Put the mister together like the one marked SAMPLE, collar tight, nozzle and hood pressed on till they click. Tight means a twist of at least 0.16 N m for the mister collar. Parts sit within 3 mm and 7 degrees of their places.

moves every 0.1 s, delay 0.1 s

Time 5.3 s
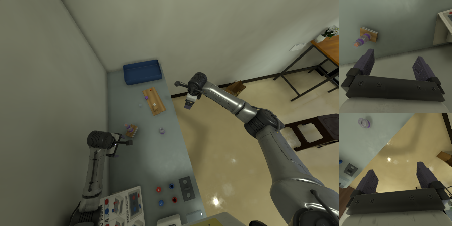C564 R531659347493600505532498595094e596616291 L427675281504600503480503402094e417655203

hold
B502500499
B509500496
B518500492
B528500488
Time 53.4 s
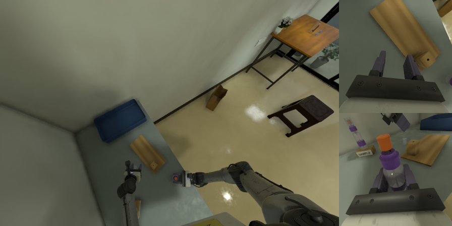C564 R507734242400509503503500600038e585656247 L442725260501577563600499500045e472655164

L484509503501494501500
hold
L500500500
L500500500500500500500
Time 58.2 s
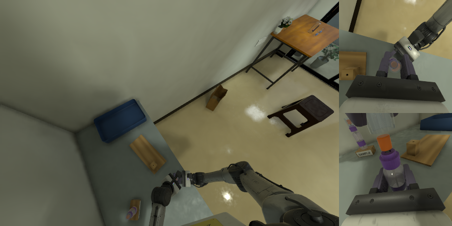C564 R507734242400509503503500600038e586656247 L513708244549576541564501423028e475647149

hold
L500502500
L499509499
L499515499
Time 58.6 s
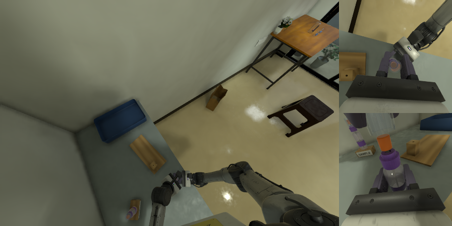C564 R507734242400509503503500600038e585656247 L514709244550576541563501423028e475647149

L499516500
L499512500
L499510500
L500509499
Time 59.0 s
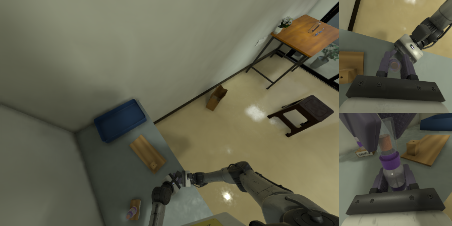C564 R507734242400509503503500600038e585656247 L513714244550576541563501423028e474649151

L500509500
L500511500
L500511500
hold
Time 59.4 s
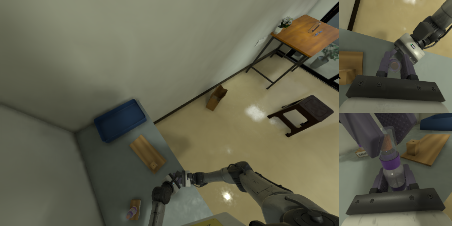C564 R507735242400509503503501600038e585656247 L513716244550576541564500423028e473649152

L500508499
L499504499e498502501
L499501499e498501500
L500498500e501500500
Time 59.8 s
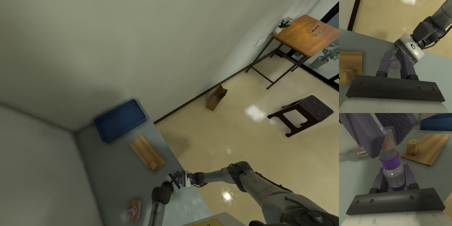C564 R507734242400509503503500600038e585656247 L513716244550576542564500423028e473649151

L500497500e502499500
hold
hold
hold
L500500500
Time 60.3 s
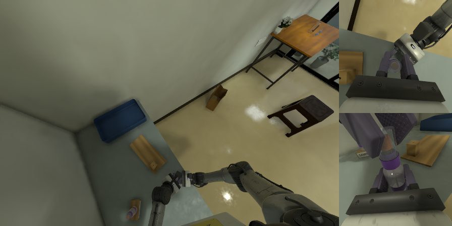C564 R506734242400508503503501600038e586656247 L513716244550576541563501423028e473649151

R501502500501500499520 L500501500500500500526
hold
R500501500
L499500500
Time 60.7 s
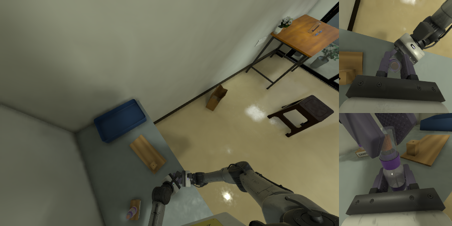C564 R507734242400509503503500600038e585656247 L513716244550576542563501423031e472649151

R500500500500500500500
hold
hold
hold
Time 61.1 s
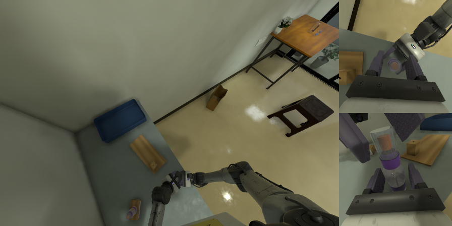C564 R507734242400509503503500600058e585656247 L513716244550576541563501423054e472649151

R502500500500500500517 L499499499
R511499500 L494492495
R522497500 L487483489
R532492499500500497500 L481476483
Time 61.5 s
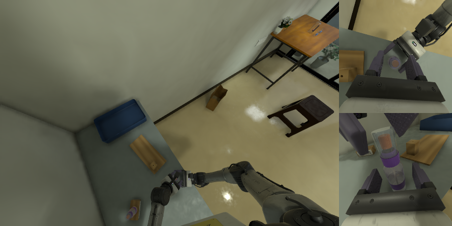C564 R510734242400509503503500600075e587655247 L511713243550576542563501423054e472649150

R536486498500500494500 L477472480
R535479499500500490500 L475471479
R529474500500500488500 L474473479
R522475500500500489500 L478478483e481488479
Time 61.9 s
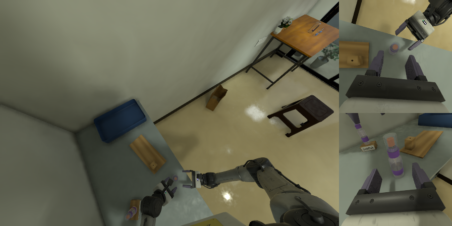C564 R524727241402520503503500600075e603648251 L502702234550576541563501423054e466644139

R516481499499500492500 L484484487e485491485
R508490500 L491491493e492495492
Le498498498
hold
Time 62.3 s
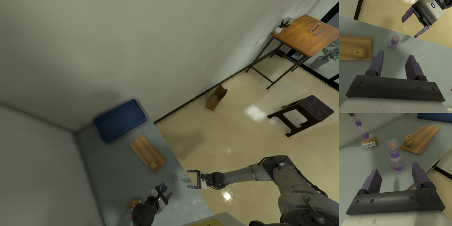C564 R529720241404529503503500600075e617639253 L496696230550576541563500423054e461639133

R500500500
hold
L500500500
hold
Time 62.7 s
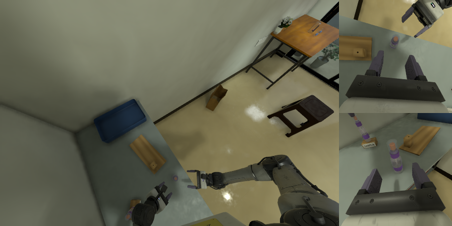C564 R529720241404529503503500600075e617639253 L496696230550576541563501423054e461639133

hold
hold
hold
hold
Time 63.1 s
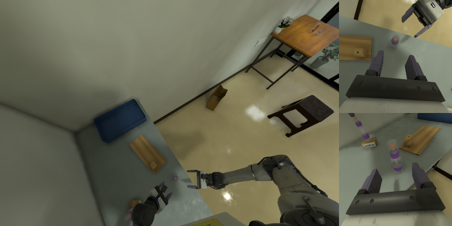C564 R529720241404529503503500600075e617639253 L496696230550576541563501423054e461639133

done
